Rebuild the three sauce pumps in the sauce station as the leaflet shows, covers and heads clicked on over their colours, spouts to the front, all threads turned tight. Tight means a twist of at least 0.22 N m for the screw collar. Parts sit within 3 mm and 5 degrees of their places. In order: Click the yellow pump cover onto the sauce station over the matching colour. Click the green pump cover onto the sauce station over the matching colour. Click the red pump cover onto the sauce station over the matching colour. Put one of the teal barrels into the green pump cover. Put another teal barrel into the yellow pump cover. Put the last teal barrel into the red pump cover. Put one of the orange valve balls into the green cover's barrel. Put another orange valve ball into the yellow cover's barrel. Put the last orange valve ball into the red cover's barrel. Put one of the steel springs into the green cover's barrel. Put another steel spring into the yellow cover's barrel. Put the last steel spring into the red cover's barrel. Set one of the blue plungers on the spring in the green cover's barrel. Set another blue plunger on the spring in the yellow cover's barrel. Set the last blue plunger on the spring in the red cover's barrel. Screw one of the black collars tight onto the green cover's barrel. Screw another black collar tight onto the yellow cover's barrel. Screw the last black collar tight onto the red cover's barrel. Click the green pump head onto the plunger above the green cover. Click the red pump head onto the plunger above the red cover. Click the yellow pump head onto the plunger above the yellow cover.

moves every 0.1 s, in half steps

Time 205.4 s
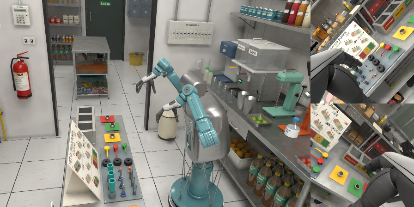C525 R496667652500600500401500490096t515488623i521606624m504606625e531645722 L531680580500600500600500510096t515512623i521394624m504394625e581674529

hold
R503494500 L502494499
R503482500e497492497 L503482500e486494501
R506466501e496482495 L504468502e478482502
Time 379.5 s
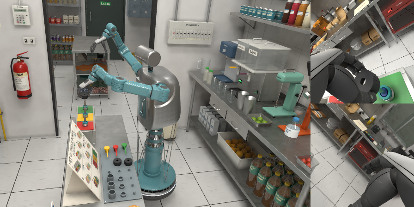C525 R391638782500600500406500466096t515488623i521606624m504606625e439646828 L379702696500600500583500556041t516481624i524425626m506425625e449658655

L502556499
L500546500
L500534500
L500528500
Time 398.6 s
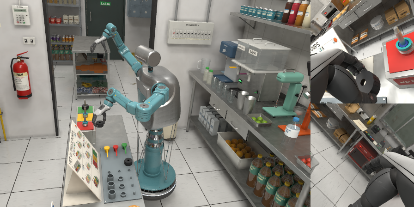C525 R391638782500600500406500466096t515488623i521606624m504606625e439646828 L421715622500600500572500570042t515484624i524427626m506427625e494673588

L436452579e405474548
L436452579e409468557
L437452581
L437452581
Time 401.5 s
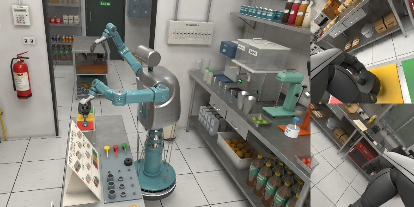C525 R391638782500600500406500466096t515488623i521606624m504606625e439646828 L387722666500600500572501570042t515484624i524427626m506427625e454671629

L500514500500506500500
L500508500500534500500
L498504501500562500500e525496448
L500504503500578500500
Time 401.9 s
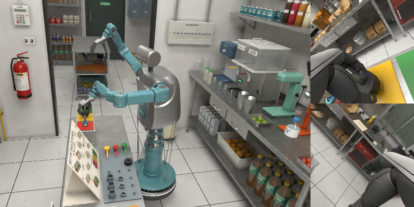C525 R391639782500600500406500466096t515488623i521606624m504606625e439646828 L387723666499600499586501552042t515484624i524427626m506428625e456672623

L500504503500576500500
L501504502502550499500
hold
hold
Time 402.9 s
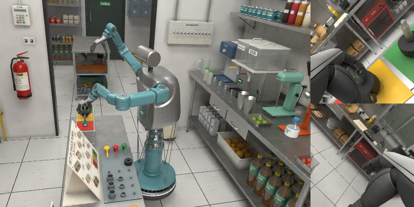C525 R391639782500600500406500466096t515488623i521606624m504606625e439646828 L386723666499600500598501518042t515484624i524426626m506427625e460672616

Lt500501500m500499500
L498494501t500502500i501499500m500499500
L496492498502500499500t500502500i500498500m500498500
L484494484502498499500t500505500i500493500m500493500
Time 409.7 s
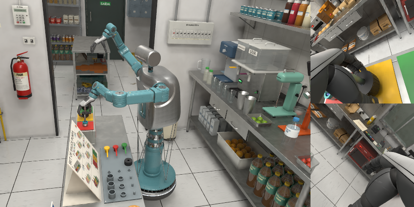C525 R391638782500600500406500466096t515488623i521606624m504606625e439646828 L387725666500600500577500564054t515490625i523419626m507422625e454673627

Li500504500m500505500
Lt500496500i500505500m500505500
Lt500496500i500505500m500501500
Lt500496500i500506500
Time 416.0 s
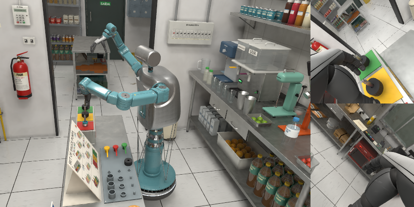C525 R391639782500600500406500466096t515488623i521606624m504606625e439646828 L394702660500600500531500405068t516495625i523412626m506412626e463669612

L563518435500470500500
L571530429502466499500e593514415
L574538426502464499500
L574538426500462500500
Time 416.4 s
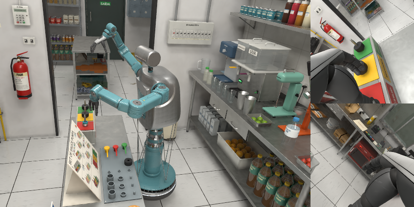C525 R391639782500600500406500466096t515488623i521606624m504606625e439646828 L410709643500600500556500417068t515495625i523412626m506412626e483672594

L574538426500462500500
L574538426500462497500
L574540426500464497500
L574540426500464500500
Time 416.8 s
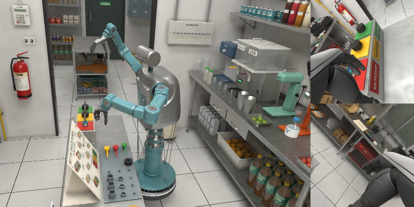C525 R391639782500600500406500466096t515488623i521606624m504606625e439646828 L426717627500600500577500436068t515495625i523412626m506412626e506675584

L573538425500462500500
L573538425500462497500
L573538425500462497500
L574540426499462498500
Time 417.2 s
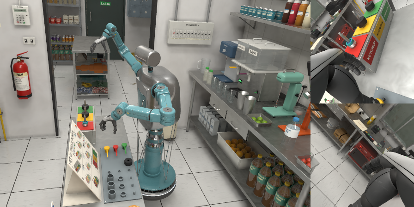C525 R391639782500600500406500466096t515488623i521606624m504606625e439646828 L442725611500600500592500461068t515495625i523412626m506412626e530675582

L575538425500462500500
L574538423500464500500
L573538425499464498500
L573538425499462498500
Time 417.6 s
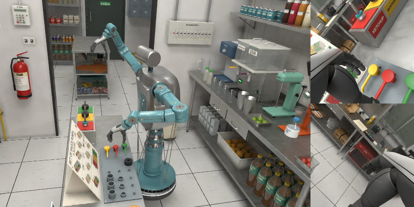C525 R391638782500600500406500466096t515488623i521606624m504606625e439646828 L457734594500600500599500487068t515495625i523412626m506412626e549671586

L573538425500462500500e564486527
L572540427500462500500
L566540432500464500500
L557542443499470498500
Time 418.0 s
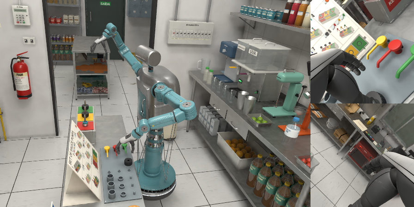C525 R391638782500600500406500466096t515488623i521606624m504606625e439646828 L471741581500600501599500512068t515495625i523412626m506412626e561667592

L538538461499478498500
L520534481499484498500
L508520491
hold
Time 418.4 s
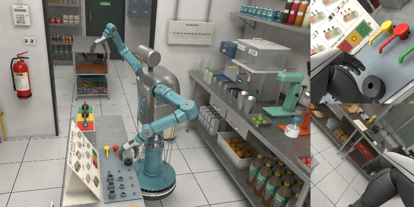C525 R391639782500600500406500466096t515488623i521606624m504606625e439646828 L476748575500600500597499524068t515495625i523412626m506412626e562667593

hold
hold
L498514501t500496500i500504500m501505500
L497528500
L500532500i500504500
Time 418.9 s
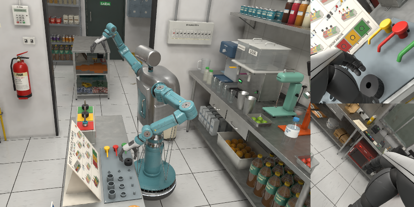C525 R391638782500600500406500466096t515488623i521606624m504606625e439646828 L476751575501600500597499524062t516492625i523414626m507415626e561668592

L502528499t500497500i500504500m500506500
L500520500t500497500i500504500
L500510500t500496500i500504500m500506500
L500504500i500505500m500506500
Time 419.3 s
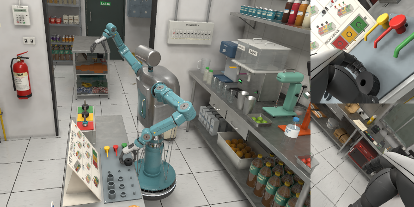C525 R391638782500600500406500466096t515488623i521606624m504606625e439646828 L476755575501600500597499524054t516489625i523419626m507421626e559668591

Lt499496500i500505500m500506500
Lt499496500i500505500m500506500
Lt500496500i500505500m500506500
Lt500501500i500505500m500501499
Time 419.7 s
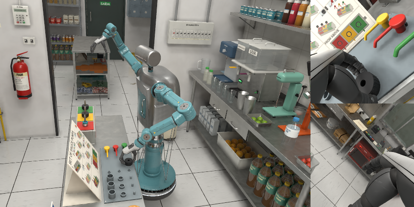C525 R391638782500600500406500466096t515488623i521606624m504606625e439646828 L476755575501600500597499524046t515487625i523425626m507426626e559668591

Li500506500
Li500506500
L500498500t500493499i500502499m500505499
L498482501t501482497i500505498m499509498
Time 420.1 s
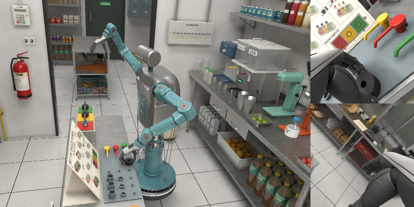C525 R391638782500600500406500466096t515488623i521606624m504606625e439646828 L476755575501600500597499524046t515489625i524429626m507427625e559668591

L494462505500496500500t502473495i499508497m499512496
L477446516500492500500t502474495i499511498m499512496
L457440530500488500500i499512498m500514496
L442438543500484500500e481518490
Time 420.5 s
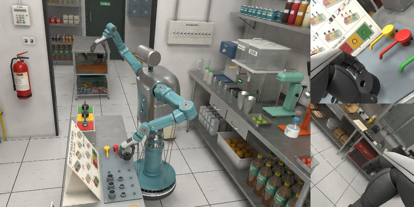C525 R391638782500600500406500466096t515488623i521606624m504606625e439646828 L471745579501600500596499529042t515485624i524428625m506428625e560668592

L431438552500482500500
L425440554500480500500t502475495
L424444555500482500500
L423448558500482500500
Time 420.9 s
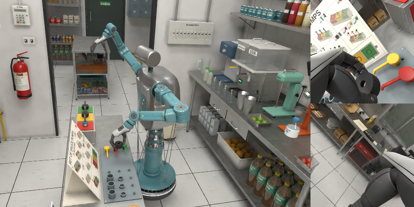C525 R391638782500600500406500466096t515488623i521606624m504606625e439646828 L458734589501600500591499540042t515486624i524429625m507428625e549672586

L423450558500482500500
L421450558500482500500
L421450558500482500500
L421450558500482500500e378492497
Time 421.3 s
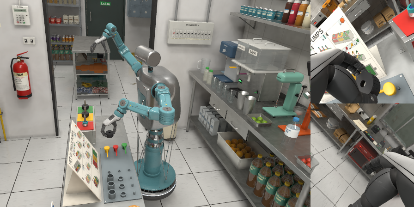C525 R391638782500600500406500466096t515488623i521606624m504606625e439646828 L439721603500600500584499554042t515486624i524429625m507428625e526673582

L423450558500482500500e376484509
L423450558498482501500e374484521
L421452558498482501500e378480531
L421450558500482500500
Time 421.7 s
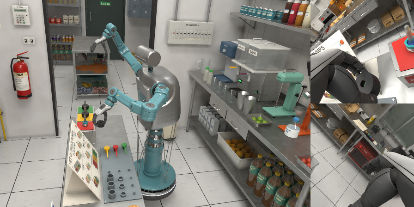C525 R391639782500600500406500466096t515488623i521606624m504606625e439646828 L422711615500600500576500565042t515486624i524429625m507428625e499670586

L422450559500482500500
L422454559500482500500
L421456558498482501500
L427460556498482501500
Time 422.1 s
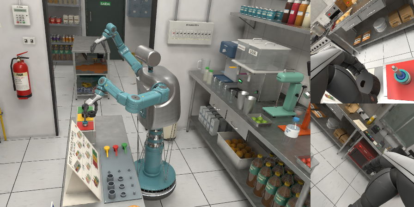C525 R391638782500600500406500466096t515488623i521606624m504606625e439646828 L408702626501600500568499574042t515486624i524429625m507428625e477665598

L436468548500486500500e433470566
L453486534500490500500e455480550
L471498521500492503500e471498531
L486504511e486504514
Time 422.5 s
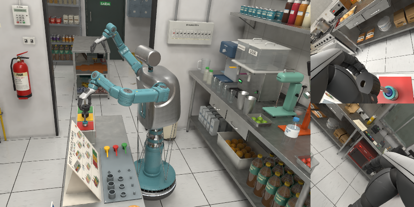C525 R391639782500600500406500466096t515488623i521606624m504606625e439646828 L395697636500600500559500580042t515486624i524429625m507428625e466661610

Lt501481497i498508498m499510497
L499500498t501482497i498507498
hold
Lm500510497
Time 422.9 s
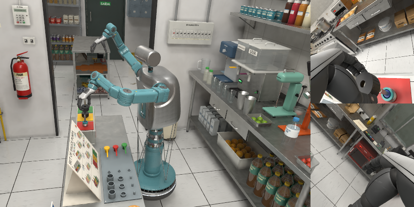C525 R391638782500600500406500466096t515488623i521606624m504606625e439646828 L395697636500600500559500581042t515486624i523429625m506428625e465661610

hold
L499514498497500497500
L495538497494500492500
L493556498492500491500
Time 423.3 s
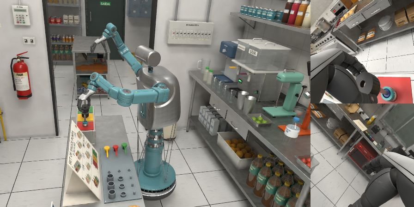C525 R391638782500600500406500466096t515488623i521606624m504606625e439646828 L394701636502600498559500581042t515486624i523429625m506428625e464663611

L494560499
L500552500
L502540499
L500532500
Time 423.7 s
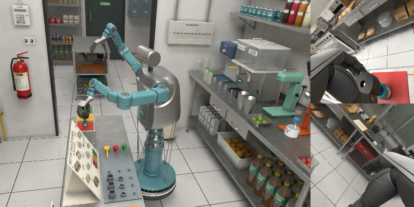C525 R391638782500600500406500466096t515488623i521606624m504606625e439646828 L394712635505600496559500581042t515486624i523429625m506428625e464668611

L500526500
L501526502
L501530502e502508499
L500532500
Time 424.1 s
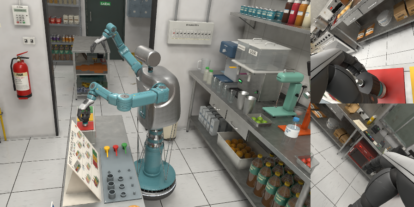C525 R391638782500600500406500466096t515488623i521606624m504606625e439646828 L394718636505600496559500581042t515486624i523429625m506428625e464671611

L502528499
L502522499
L500516500
L498512501500518500500
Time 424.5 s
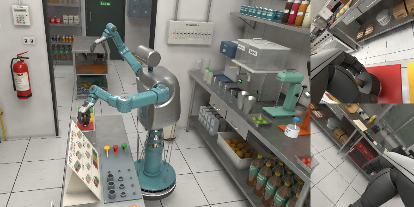C525 R391638782500600500406500466096t515488623i521606624m504606625e439646828 L394723635504600496559501581042t516486624i523429625m506429625e464673611

L501508502502550499500t500479497i499509499m500511496
L501504502502572499500t500476496i499510498m500512496
L503506503500580500500t500474495i499511498m500513495e549498452
L503504503500564500500
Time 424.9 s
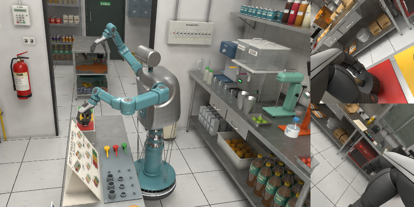C525 R391638782500600500406500466096t515488623i521606624m504606625e439646828 L393723636503600494588500547042t516486624i524429625m507429625e471673603

L503504500500532500500
hold
L503504500502502499500
hold
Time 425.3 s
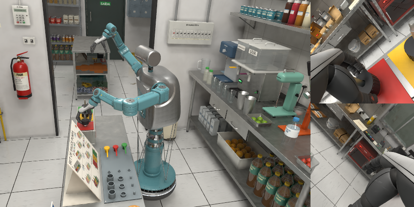C525 R391639782500600500406500466096t515488623i521606624m504606625e439646828 L393723636502600494594501534042t516485624i524429625m507428625e474673601

hold
L503502500t500487498i499506499m500507498
L503498500t500501500i500501500m500501500
Li500499500m500499500
L502496499t500502500i500499500m500499500
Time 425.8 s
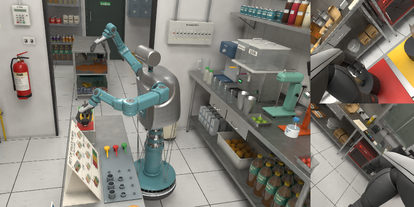C525 R391639782500600500406500466096t515488623i521606624m504606625e439646828 L394723636502600494594500534045t516487624i524427626m507426625e474673601

L503494497507500502500t500502500i500498500m500498500
L502492493511500504500t500503500i500498500m500498500
L492496478508498504500t499507500i499489500m500489500
L481500464503496500500t499508500i499486500m500487500
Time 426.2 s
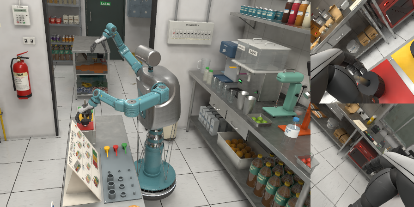C525 R391638782500600500406500466096t515488623i521606624m504606625e439646828 L393722633500600500594500535057t516492624i524420626m507420625e476673599

L474502462502494499500t499505500i500489500m500490500
L470500467500494500500t499501500
L467500478500494503500t500496500
L461500491500494503500t502494501
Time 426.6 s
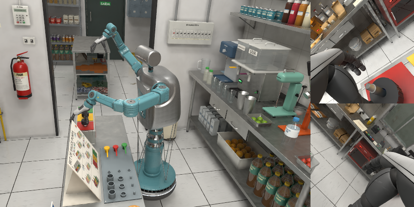C525 R392638782500600500406500466096t515488623i521606624m504606625e439646828 L387722626500600500592500539072t510500624i524412626m507413625e475674600

L461500503500494500500t505492501
L466500518500494500500t508492501
L477500532501494502500t510494501
L486500540501494502500t513499501e477494522
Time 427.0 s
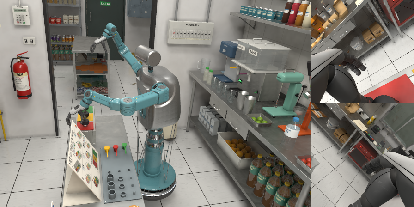C525 R391638782500600500406500466096t515488623i521606624m504606625e439646828 L381722628500600500591500542056t508484624i524412626m507413625e469674605

L500502544500494500500t514505501
L512504542500494500500t512512501
L525506531500494500500t507516500
L535506518500494500500t501517500
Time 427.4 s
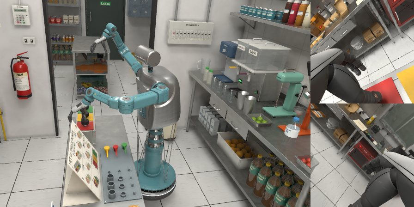C525 R391639782500600500406500466096t515488623i521606624m504606625e439646828 L382722636500600500589500545058t525486625i524412626m507413625e467673607

L537504503499494498500t497516499
L536502494499494498500t495512499
L532502482500494500500t494507499
L524502472500494500500t493502499
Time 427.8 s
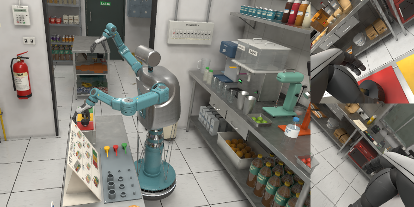C525 R391638782500600500406500466096t515488623i521606624m504606625e439646828 L390722634500600500587500549075t522503624i524412626m507413625e471674603

L513502469500494500500t491498500
L502500465t491495500
L490500466500496500500t492493500
L479502471500494500500t495492500
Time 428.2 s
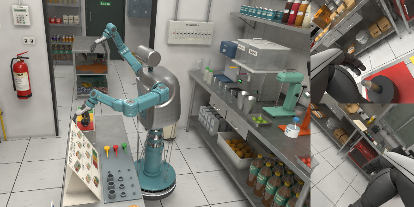C525 R391638782500600500406500466096t515488623i521606624m504606625e439646828 L390723627500600500585500553073t511501623i524412626m507413625e474674601

L470502483500494500500t499492500e483494514
L465500495500494500500t502493501
L465500508500494500500t505494501
L470500520500494500500t508495501i500501500
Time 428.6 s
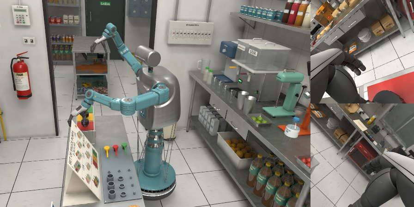C525 R391638782500600500406500466096t515488623i521606624m504606625e439646828 L384723625501600500583499556064t505491623i524412626m507413625e470674604

L477500532501494502500t511498501
L488502541501494502500t513502501
L502504543500494500500t514509501
L516506541500494500500t512515501
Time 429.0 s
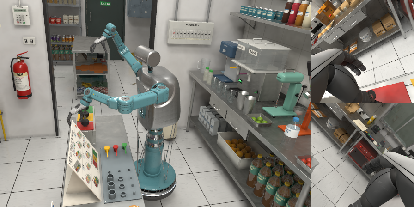C525 R391639782500600500406500466096t515488623i521606624m504606625e439646828 L381722631500600501580500559051t520479624i524413626m507413625e466673609

L528508531500494500500t506521501
L535508518499494498500t499520500
L538506502t496516499
L535502492500496500500t495510499
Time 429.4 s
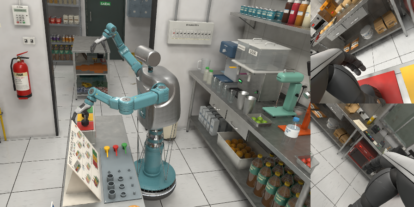C525 R391639782500600500406500466096t515488623i521606624m504606625e439646828 L388723634500600500578500562073t525501624i524413626m507413625e467674607

L530500480500494500500t494505500e521494478
L522500474500494500500t492500500e520492481
L510502468500496500500t492493501
L500502466500496500500t493490501
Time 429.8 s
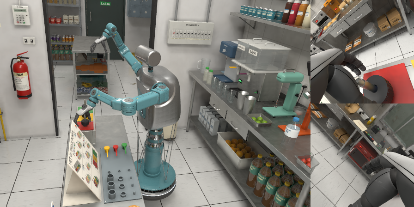C525 R391638782500600500406500466096t515488623i521606624m504606625e439646828 L392723629500600500576500565076t516505624i524413626m507413625e471673603

L489502468500494500500t495489501
L477502472500494500500t498488501
L469502484500494500500t502488500
L465500498500494500500t505489500
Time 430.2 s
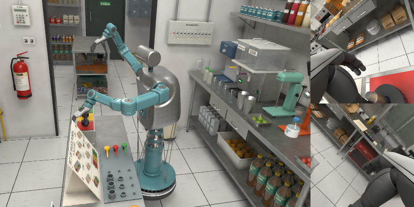C525 R391638782500600500406500466096t515488623i521606624m504606625e439646828 L388724623501600500573499569066t507494624i524413626m507413625e471674603

L466500512498494501500t508492500
L471500524498494501500t510496501
L478502533500494500500t511502501
L489502540501494502500t511508501
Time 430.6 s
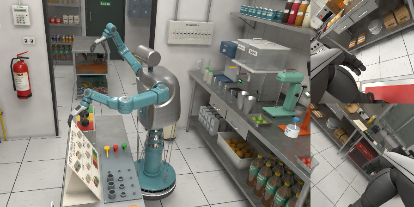C525 R391639782500600500406500466096t515488623i521606624m504606625e439646828 L382723626500600500570500572051t514479623i524413626m507413625e466674609

L504504543500494500500t509514501
L519506539t505518501
L529506528500496500500t498521501
L536504515500494500500t494519500e510496487
